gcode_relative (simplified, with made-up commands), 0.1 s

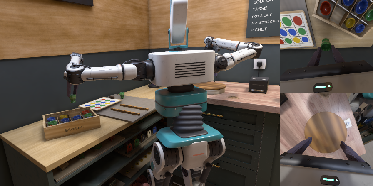R 338 -384 213, 0 0 -100, 0 100 0, 128. L 418 626 162, 24 25 -94, -72 69 0, 46. Base. Camera -889 473 457, 94 -24 -25, -26 -97 -5

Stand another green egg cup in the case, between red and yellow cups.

T2 G91 G1 X-6.4 Y-1.1 Z0.8 A0.0 B0.0 C-1.0 S35.8
